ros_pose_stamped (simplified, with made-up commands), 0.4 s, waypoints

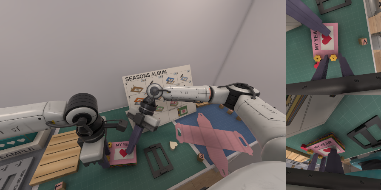R 348 -76 848, -31 58 -76, -88 -47 0, 0. L 359 16 845, 0 1 -100, -97 24 0, 34. Base. Head -26 36. Camera 148 -38 1263, 73 -35 -58, -43 -90 0
right_pose: {position: {x: 0.3484, y: -0.0756, z: 0.8477}, orientation: {x: -0.805, y: 0.481, z: 0.298, w: 0.180}}
right_gripper: {position: 0.0000}
left_pose: {position: {x: 0.3587, y: 0.0160, z: 0.8446}, orientation: {x: -0.616, y: 0.788, z: 0.003, w: 0.001}}
left_gripper: {position: 0.0341}
base: {forward: 0.0000, left: 0.0000, turn_left: 0.000}
head: {pan: -0.449, tilt: 0.620}

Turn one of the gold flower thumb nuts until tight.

right_pose: {position: {x: 0.3482, y: -0.0758, z: 0.8395}, orientation: {x: -0.806, y: 0.483, z: 0.295, w: 0.175}}
right_gripper: {position: 0.0004}
left_pose: {position: {x: 0.3594, y: 0.0158, z: 0.8443}, orientation: {x: -0.898, y: 0.440, z: 0.001, w: 0.001}}
base: {forward: -0.0001, left: 0.0000, turn_left: 0.000}
